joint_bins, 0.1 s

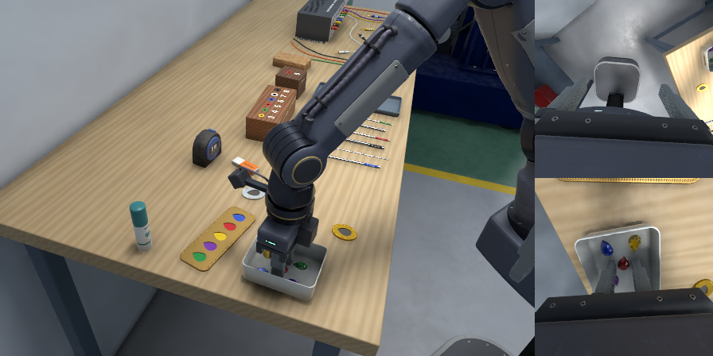R joints 10 38 -16 91 -13 45 49, 482 -377 16, 0 0 -100, -88 -47 0, 23. L joints -39 36 2 73 -16 84 43, 444 -37 269, 0 0 -100, 0 -100 0, 110. Torso joints 526. Camera 787 -46 555, -49 -61 -63, -81 59 5

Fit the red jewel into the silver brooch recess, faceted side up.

128 128 128 128 128 128 128 43 128 128 128 128 128 128 128 255 128
